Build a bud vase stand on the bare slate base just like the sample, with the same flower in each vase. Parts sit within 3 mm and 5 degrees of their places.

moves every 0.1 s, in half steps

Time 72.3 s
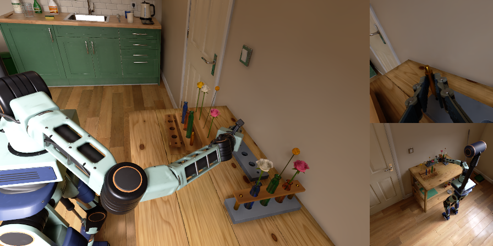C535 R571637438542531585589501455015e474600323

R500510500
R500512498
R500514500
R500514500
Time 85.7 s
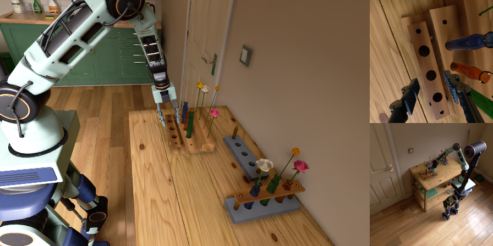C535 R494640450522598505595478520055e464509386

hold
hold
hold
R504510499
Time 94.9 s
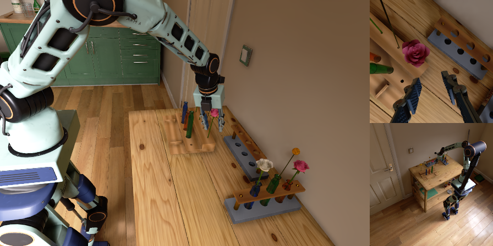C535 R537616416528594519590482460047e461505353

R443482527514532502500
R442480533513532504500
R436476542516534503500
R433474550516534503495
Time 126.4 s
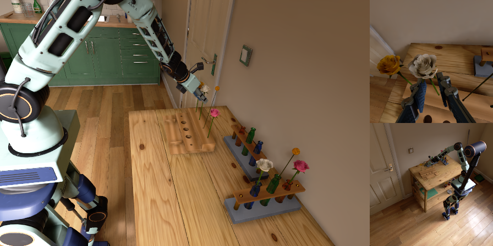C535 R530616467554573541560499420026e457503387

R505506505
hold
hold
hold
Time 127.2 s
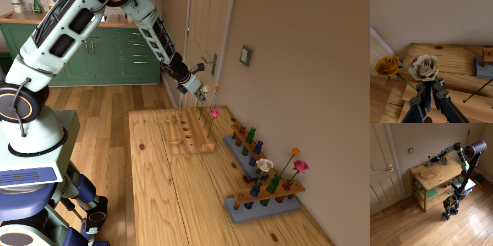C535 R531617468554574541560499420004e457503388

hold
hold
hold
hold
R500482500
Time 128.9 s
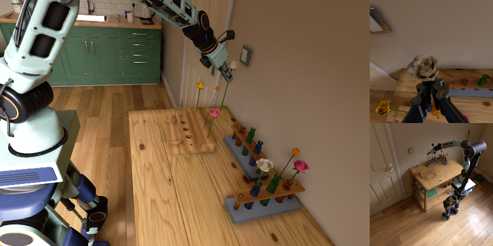C535 R551580449558573537552502415003e451496366

R568472418504510499500
R565476413504510499500
R561482411502510500500
R559486410502508500500
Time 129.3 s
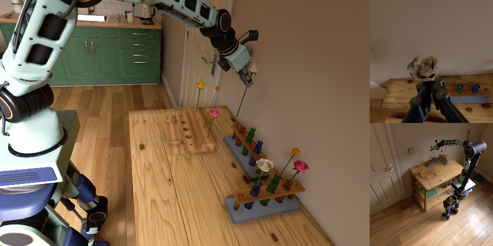C535 R567574428561572534545504411003e455500355

R558490408502508498500
R556496406502508498500
R554502407502506500500
R548514417502506500500
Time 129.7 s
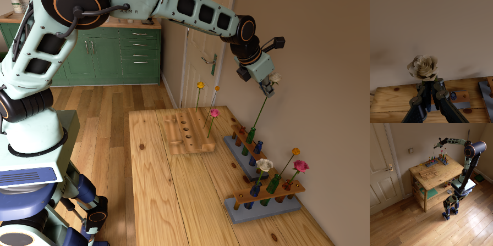C535 R579573407562571532541506409003e459506344

R542526428502508498500
R525530456502506498500
R511528482502504498500
R503520494
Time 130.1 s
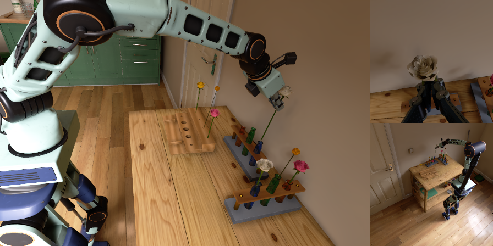C535 R584580399564570532537508407003e462511339

hold
hold
hold
hold
R498508500496500501500
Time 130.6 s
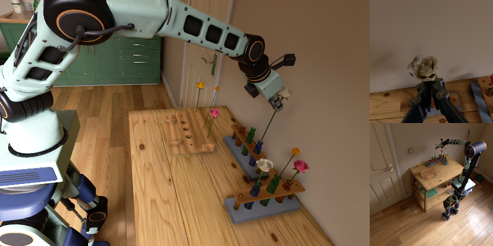C535 R584580399564570531537507407003e462511339

R498518500
R498524502
R498526500498500500500
R500530500
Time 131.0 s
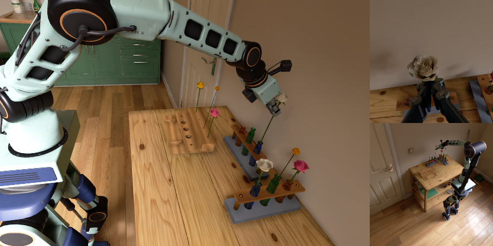C535 R583585399564571530537505407003e463511340

R500538502
R500554502
R500562502
R500568502
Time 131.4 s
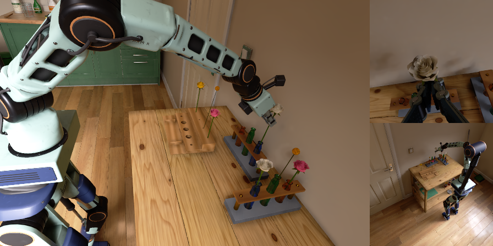C535 R584598399564571530537505407003e466513342

R500568502
R500564502
R498556502
R498542502
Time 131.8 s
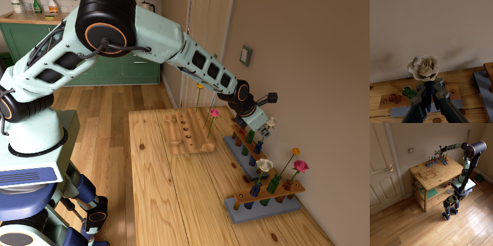C535 R583611400564571530537505407003e470517345

R500528500
R500522500
R500516500
R500510500
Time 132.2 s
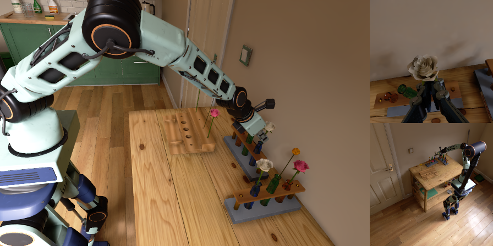C535 R583616400564571530537505407003e471518348

hold
hold
R500500500500500500518
hold
hold
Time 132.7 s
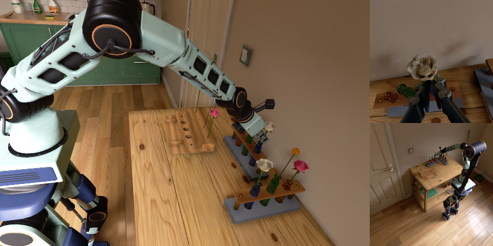C535 R583616400564571530537505407014e471518348

hold
R498498500
R489488494
R477476490
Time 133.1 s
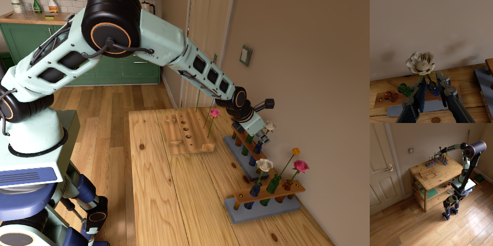C535 R582615399564571529537505407024e470517347

R465464488
R453458488500498502500e459460479
R433460499499496506500e450454482
R417464515501496508500
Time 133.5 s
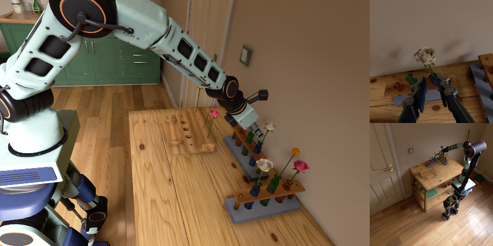C535 R572606397563572530538505408024e461508345

R410468532498494510500
R409470546498494512500
R417472560498492512500
R426470569500492512500
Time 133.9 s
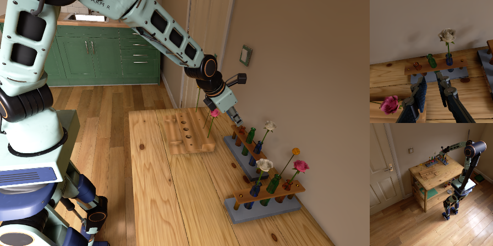C535 R555600405557576531541507409024e450498346

R435468577500494512500
R442468584498492512500
R447468591498492510500
R453474592500494510500
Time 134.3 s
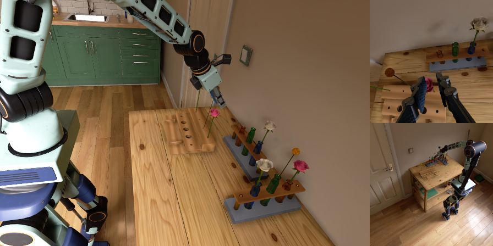C535 R540593422549580533545509411024e445494351

R464488585498494510500
R476504573498494510500
R494516550
R504520527502498502500
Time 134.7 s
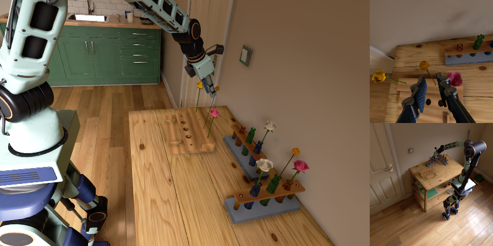C535 R534592440542584534548511413024e449495358

R505514509
hold
hold
hold
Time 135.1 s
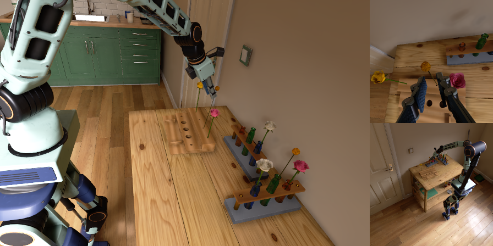C535 R534594441542584535548512413024e451496358

R507510507
R512520512498500502500
R517530517
R517534517
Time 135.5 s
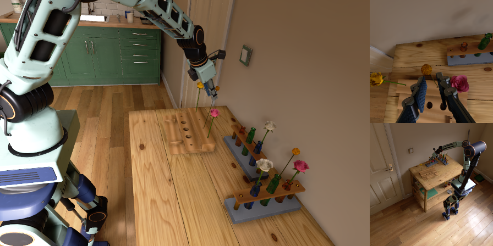C535 R536597443541585534548512413024e455499361

R514530512
R511522508
R507512505
R504506503
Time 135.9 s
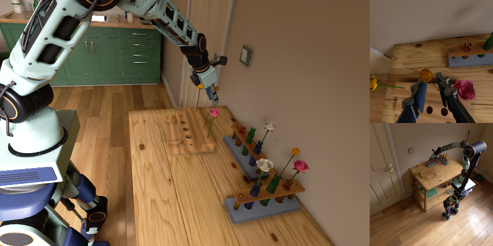C535 R539603446541585534548512413024e459502363

hold
hold
R500500500500498500476
R500500500
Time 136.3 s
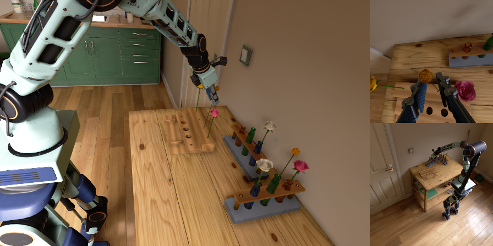C535 R539603446541585534548512413023e459502363

R500500500500500500500
hold
hold
hold
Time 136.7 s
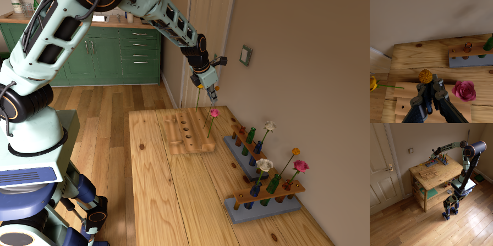C535 R539603446541585534548512413001e459502363

hold
hold
R502484498
R503468496
R505454495
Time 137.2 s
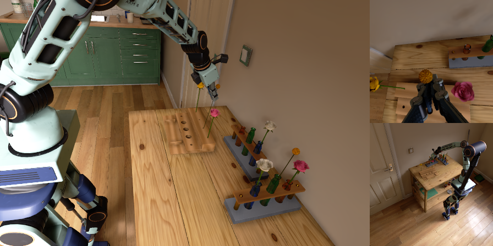C535 R539599445541585534548512413001e458501362

R507448495e483488493
R516442490498504500500e484488497
R527442482496508499500e490492498
R545442471496510499500
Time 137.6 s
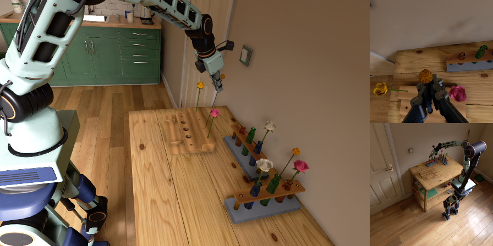C535 R543587443542585532546510412001e456499361

R561440461496510499500
R570440457494510497500
R572442455494510497500
R570444457496508497500
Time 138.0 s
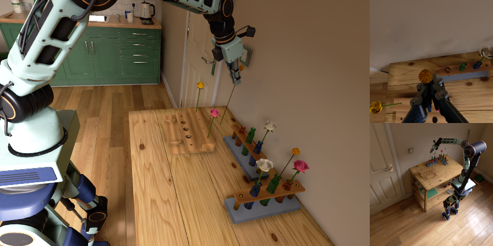C535 R558574434545586526539507408001e459502360

R570446455496508497500
R575448451494510497500
R574450455494510497500
R568460458494512497500
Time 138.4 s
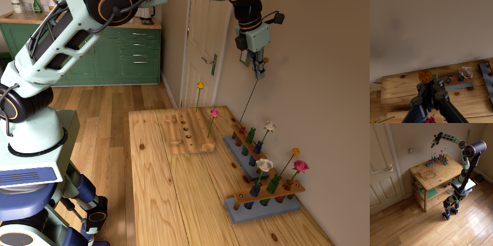C535 R574562424547586520534504406001e466509363

R559472461494512497500
R541492474494510497500
R522510487496508497500
R507510497
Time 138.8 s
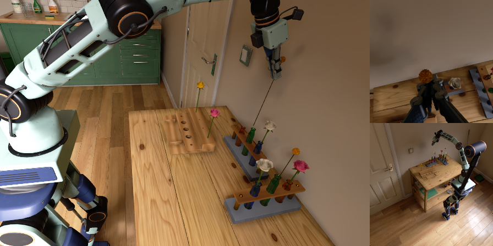C535 R583560418549586513526500404001e471514368

R500504498
hold
hold
R500510502
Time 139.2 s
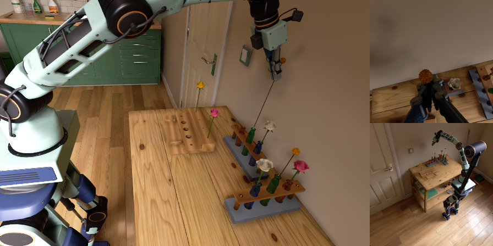C535 R583561418549586513526500403001e471514368

R502522502498500500500
R502526500
R498528500
R498536500
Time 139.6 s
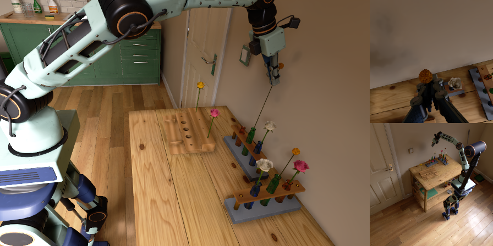C535 R583566418549586512526499403001e471514367

R498548500
R498562500
R498570500
R498576498
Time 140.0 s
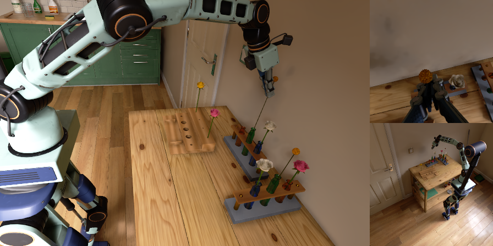C535 R582579418549586512526499403001e472515364

R498574498
R496572499
R498564500
R498548500
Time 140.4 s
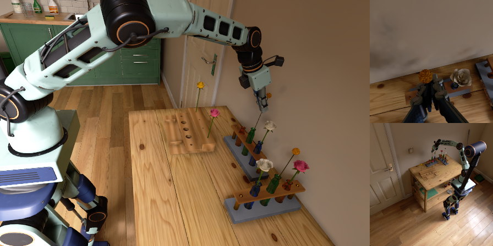C535 R582595417549586512526499403001e474518363

R498534500
R498524500
R498520500
R500510500
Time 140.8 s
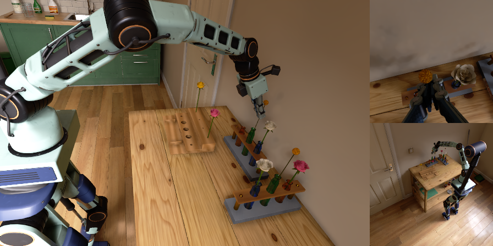C535 R582601417549586512526499403001e475519363

R500502500
hold
hold
R500500500500500500518
hold
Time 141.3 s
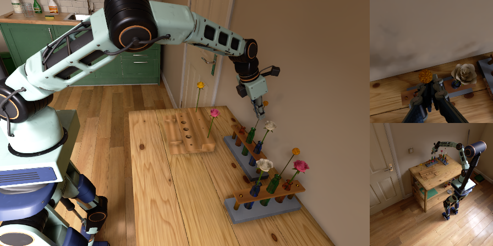C535 R582601417549586512526499403002e475519363

hold
hold
hold
hold
R498498500
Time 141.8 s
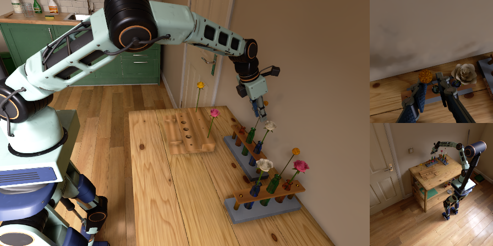C535 R582601417549586512526499403024e475519363

R492488499
R485474495
R477458492
R469448493500502498500
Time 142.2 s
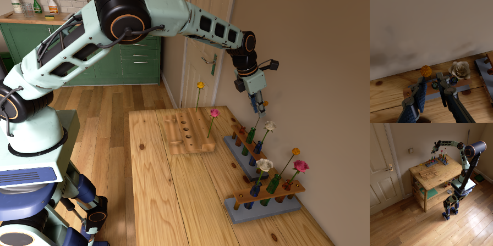C535 R578595416550586512526499403024e472515361

R450446496503504494500
R431450499504508490500
R414466506504510488500e411420514
R405488513504510488500
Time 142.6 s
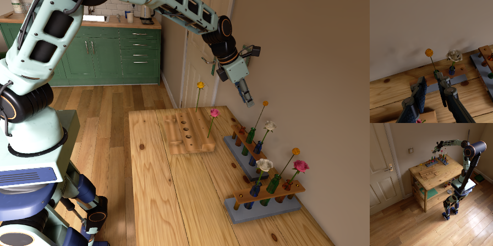C535 R564586416556582512521500402024e456500361

R404510519504510488500
R406524519504510488500
R407534521506508491500
R411538524504508490500
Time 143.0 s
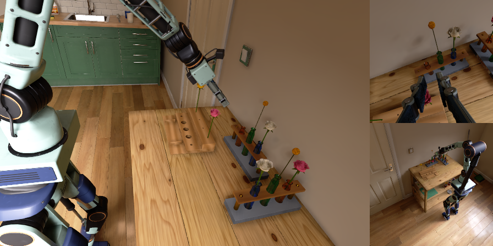C535 R543590420565575511514502401024e438489371

R422542522504510490500
R425548522504510490500
R436560522504512488500
R449572524507514485500
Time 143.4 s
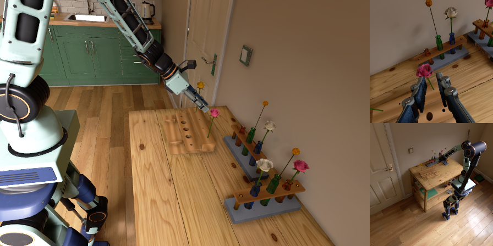C535 R525603426573568507506504400024e434487378

R482572525509512483500
R515564519506510487500
R529548511503506492500
R526530504
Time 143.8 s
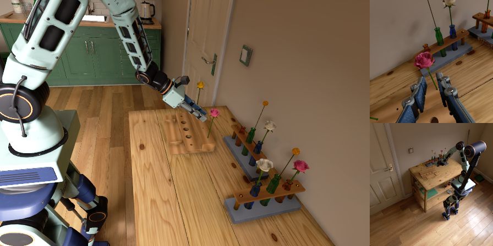C535 R528615429579561505500507400024e449497385

R516514501502502498500
hold
hold
R510504504496498501500
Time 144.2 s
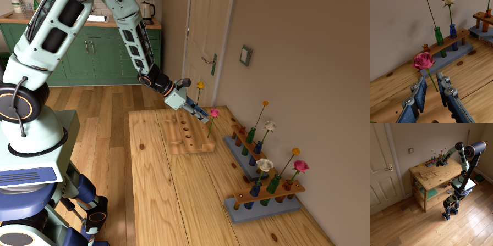C535 R529616429579561504500508400024e451498386

R521512506491498503500
R531522507491500503500
R534524505
R528520504
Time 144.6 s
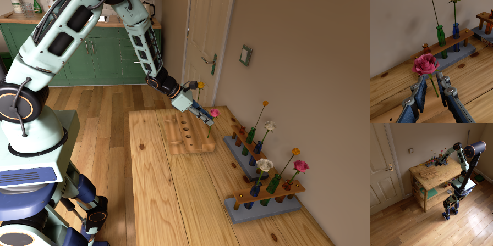C535 R536621431578562502500503400024e456503388

R520516501
R512510500
R506504499
hold
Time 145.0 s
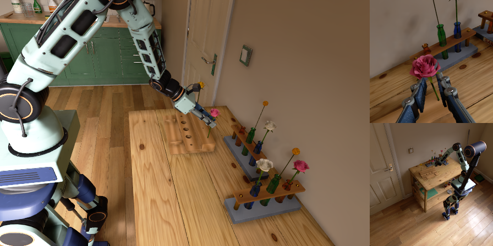C535 R538623431578562502500503400024e459505389

R502500500
R502500500500500500476
hold
hold
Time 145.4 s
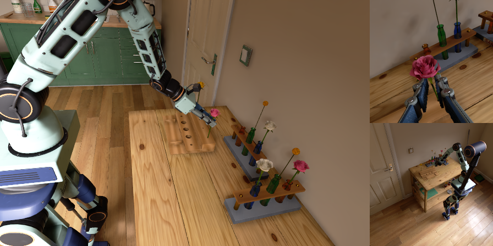C535 R539623431578562502500503400010e459505389

hold
hold
hold
hold
hold
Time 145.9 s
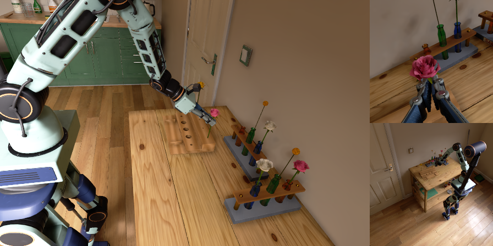C535 R539623431578562502500503400003e459505389

R500484500
R500466498
R502448498
R506440499498498500500
